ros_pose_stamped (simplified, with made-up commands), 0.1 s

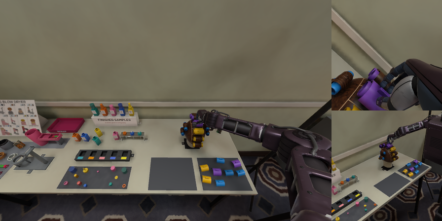R 630 -207 1050, 24 -2 -97, 97 2 24, 15, tips 11 25 104, 19 53 105, 0 52 105, -8 36 48, -18 35 44. Base. Head 0 42. Camera 135 -3 1580, 74 0 -67, -1 -100 0
pose: {position: {x: 0.6300, y: -0.2068, z: 1.0501}, orientation: {x: 0.697, y: 0.707, z: 0.078, w: 0.095}}
gripper: {position: 0.0151}
thumb: {thumb_x: 0.0113, thumb_y: 0.0246, thumb_z: 0.1044}
index: {index_x: 0.0192, index_y: 0.0526, index_z: 0.1052}
middle: {middle_x: 0.0003, middle_y: 0.0520, middle_z: 0.1055}
ring: {ring_x: -0.0082, ring_y: 0.0357, ring_z: 0.0485}
little: {little_x: -0.0183, little_y: 0.0345, little_z: 0.0441}
base: {forward: 0.0000, left: 0.0000, turn_left: 0.000}
head: {pan: -0.008, tilt: 0.733}

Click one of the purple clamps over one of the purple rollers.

pose: {position: {x: 0.6302, y: -0.2070, z: 1.0506}, orientation: {x: 0.697, y: 0.707, z: 0.078, w: 0.095}}
gripper: {position: 0.0192}
thumb: {thumb_x: 0.0127, thumb_y: 0.0236, thumb_z: 0.1044}
index: {index_x: 0.0192, index_y: 0.0553, index_z: 0.1053}
middle: {middle_x: 0.0045, middle_y: 0.0553, middle_z: 0.1054}
ring: {ring_x: -0.0082, ring_y: 0.0347, ring_z: 0.0523}
little: {little_x: -0.0183, little_y: 0.0336, little_z: 0.0480}
base: {forward: -0.0001, left: 0.0000, turn_left: 0.000}
